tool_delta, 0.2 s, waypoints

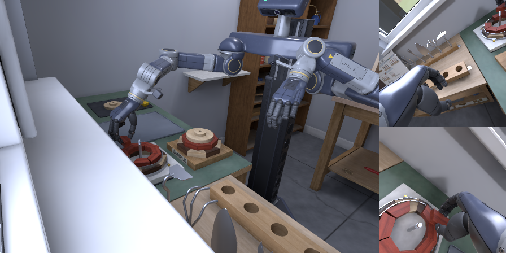R -212 410 771, 0 100 0, -78 0 -63, 21, tips 15 30 124, 23 67 125, 7 66 125, -10 43 55, -22 42 51. L 284 298 700, 0 100 0, 67 0 75, 30, tips 15 -24 124, 24 -69 125, 7 -70 125, -10 -40 66, -22 -39 59. Base. Camera 533, 2 42 91, 100 -4 0

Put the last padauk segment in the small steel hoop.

R540513495499500476485t505540480i498479493m499478490r500499500l500500500 L500500500500500500501t500500500r500500500l501500500 B500500500
